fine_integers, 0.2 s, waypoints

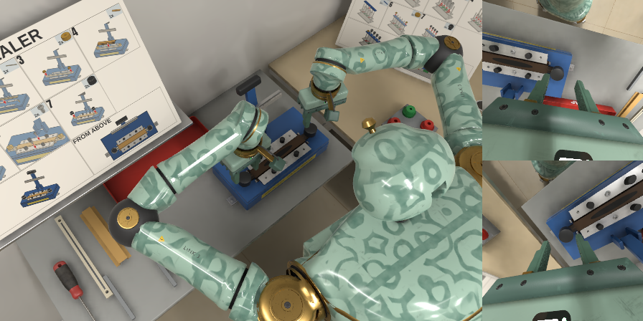R 443 -144 134, -1 -1 -100, 23 97 -1, 50. L 410 105 150, 0 0 -100, -10 99 0, 50. Base. Camera 1 392 1096, 41 -27 -87, -55 -83 1
44261,-14351,13375,-3600,-31122,130,4995,40951,10501,14954,-1616,31331,-14,4963,0,0,0

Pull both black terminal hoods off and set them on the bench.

45247,-14032,12138,-3622,-31187,66,4995,42621,9628,12956,-1619,31282,-20,4963,2,-11,-3
